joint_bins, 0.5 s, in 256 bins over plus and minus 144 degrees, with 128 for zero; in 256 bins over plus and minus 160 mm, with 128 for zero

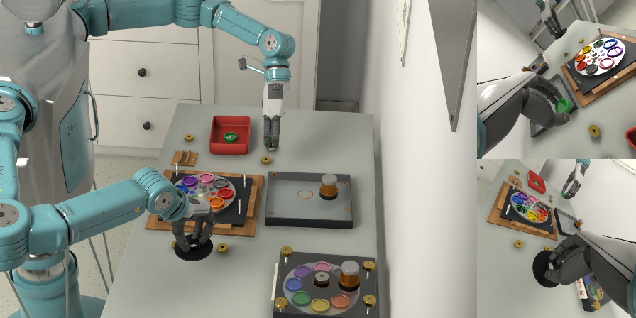R joints 82 74 -82 120 88 -48 -11, 445 -247 93, 0 0 -100, 58 81 0, 22, tips 15 29 124, 24 65 125, 6 66 125. L joints 95 34 -92 72 117 -61 -55, 575 133 107, 1 1 -100, -11 99 1, 30, tips 15 -24 124, 24 -70 125, 6 -69 125. Torso joints 269. Base. Camera 690 -1465 1150, -10 82 -57, 99 12 -1

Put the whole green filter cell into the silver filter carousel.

128 128 128 128 128 128 128 19 128 128 128 128 128 128 128 128 128 128 119 128 135 131 119 114 42 128 128 128 128 128 128 128 128 128 128 128 128 128
